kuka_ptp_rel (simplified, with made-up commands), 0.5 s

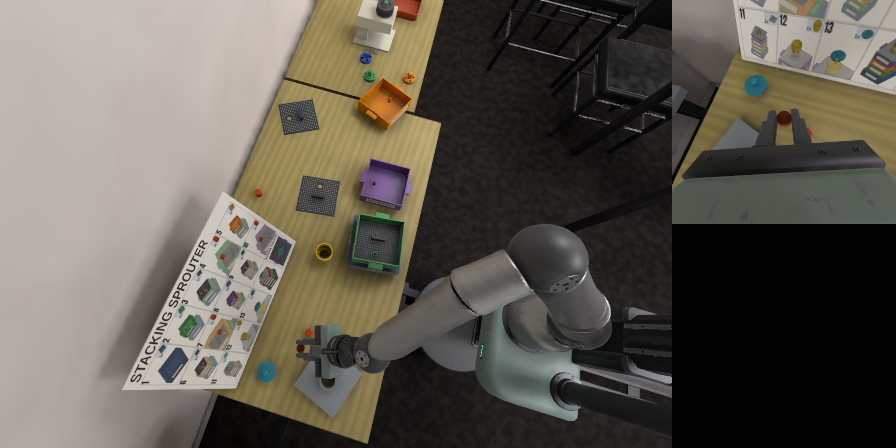R joints 10 40 43 111 65 -26 103, 627 244 71, 66 23 -72, 32 -95 0, 20. Torso joints 424. Base. Camera 596 154 906, 5 -29 -96, -96 -29 4

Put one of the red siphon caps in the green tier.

PTP_REL {A1 18.01, A2 -9.98, A3 1.96, A4 7.59, A5 -7.36, A6 18.38, A7 -3.76}
GRIP(0.0)
